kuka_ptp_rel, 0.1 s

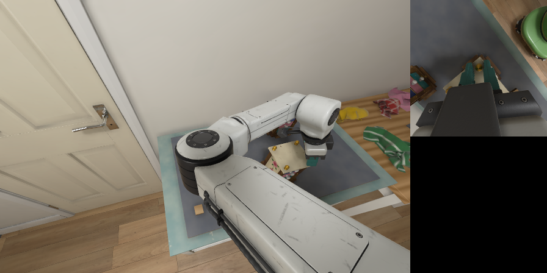R joints -30 69 101 98 -85 -69 52, 683 -253 185, -19 -33 -93, -87 50 0, 21. Torso joints 597. Base. Camera 514 176 680, 58 -15 -80, -26 -97 0

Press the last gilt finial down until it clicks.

PTP_REL {A1 1.17, A2 1.14, A3 0.08, A4 0.44, A5 0.98, A6 -0.78, A7 -2.08}
GRIP(27.5)
